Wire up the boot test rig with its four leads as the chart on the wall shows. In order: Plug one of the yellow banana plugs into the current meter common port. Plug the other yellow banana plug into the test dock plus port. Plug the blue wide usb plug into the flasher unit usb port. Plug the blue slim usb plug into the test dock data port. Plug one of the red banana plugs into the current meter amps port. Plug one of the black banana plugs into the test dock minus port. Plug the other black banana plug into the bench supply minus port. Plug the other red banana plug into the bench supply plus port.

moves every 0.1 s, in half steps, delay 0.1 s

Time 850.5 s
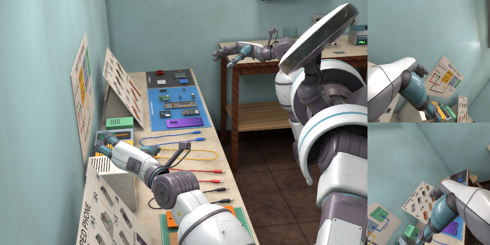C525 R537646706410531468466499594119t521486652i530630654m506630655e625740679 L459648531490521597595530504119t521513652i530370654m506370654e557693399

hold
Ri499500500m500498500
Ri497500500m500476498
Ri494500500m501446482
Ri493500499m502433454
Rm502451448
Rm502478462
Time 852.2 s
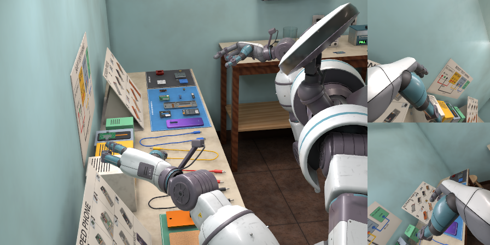C525 R537646706410531468466499594061t522501653i522611655m509554593e625740679 L465646515480529594596524513119t521514652i530370654m506370654e570691394

Rt500509499i501489491 L541488404483470480500
Rt500510493i502490485 L540488406484470479500
Rt502511486i503491484 L537488406484470479500
Rt502510483i502491489 L537490403484470476500
Rt502506487i502491495 L538490399485470477500
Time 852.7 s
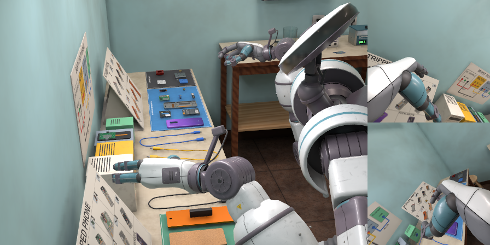C525 R537647706410531468466499594034t523519644i524593637m509554593e625740679 L474644491464545582593510535119t521514652i530370654m506370654e583696394

Rt500506492i501490499 L540488400487474478500
Rt500508497i500495501 L535490412490480484500
Rt500510499i500496501 L526492428493486486500
Rt500508499i500498500 L516498456496492492500
Rt500503500
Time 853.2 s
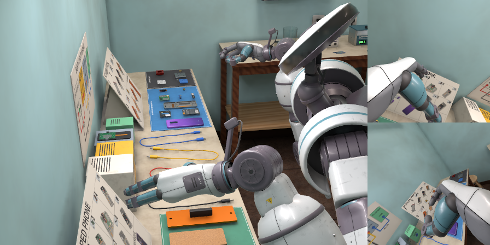C525 R537646706410531468466499594017t524531634i526583636m509554593e625740679 L483642469457556571586500551119t521514652i530370654m506370654e589698394

Rt500501500 L500500497
Rt500501500
Rt500499500i500498500
Rt501500500i500499500 B498501500
Rt500501500i500499500 B489505500
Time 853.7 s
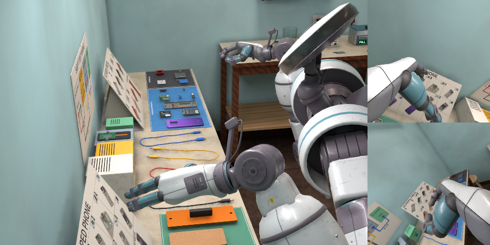C525 R537647706410531468466499594014t524533633i526581635m509554593e625740679 L483642468457557570585500552119t521514652i530370654m506370654e589698394

Rt500502500i500501500 B475511500
B460518500
B449522500
B445524500
B447523500
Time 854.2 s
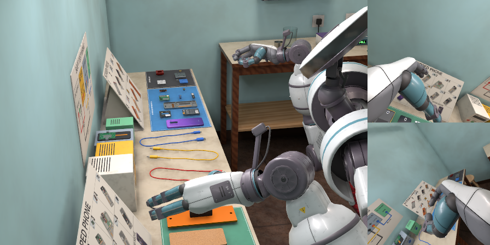C525 R552646696410531468466499594013t524535633i526581635m509554593e637740671 L498642458458557570586500552119t521514652i530370654m506370654e601698386

B454520499
B466515499
B482508500
hold
hold
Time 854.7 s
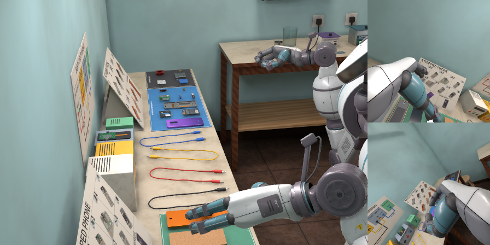C525 R570646685410531469467498594013t524535633i526581635m509554593e657740659 L516642447457557570586500552119t521514652i530370654m506370654e620698374

hold
hold
hold
hold
hold
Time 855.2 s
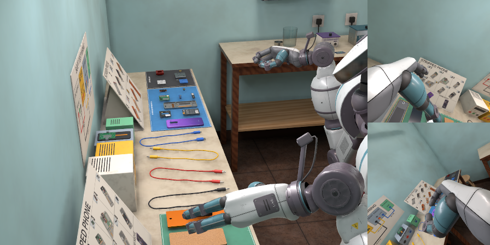C525 R568646686410531468466498594013t524535633i526581635m509554593e656740660 L514642448457557570586500552119t521514652i530370654m506370654e620698374

hold
hold
hold
hold
R497502503
R492504506501500498500
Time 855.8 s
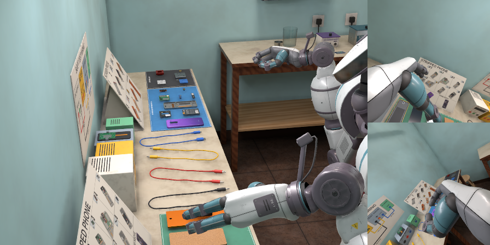C525 R568646686410531468466499594013t524535633i526581635m509554593e656740659 L514642448458557570586500552119t521514652i530370654m506370654e620698374

R487506510504500498500
R483510511504500498500
R477512515505500497500
R472516518505500497500
R468520520508500496500
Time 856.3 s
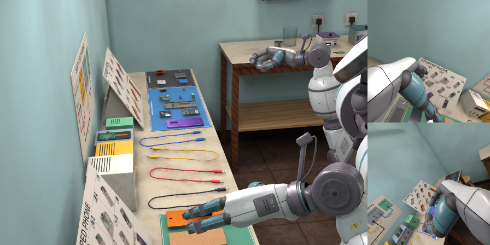C525 R564649689411534469466497594013t524535633i526581635m509554593e656740660 L514643448458557570586500552119t521514652i530370654m506370654e620698374

R462524520509500495500
R455526520509500495500
R449528517508498494500
R444528511507496495500e487500503
R439526501507494495500e479500503
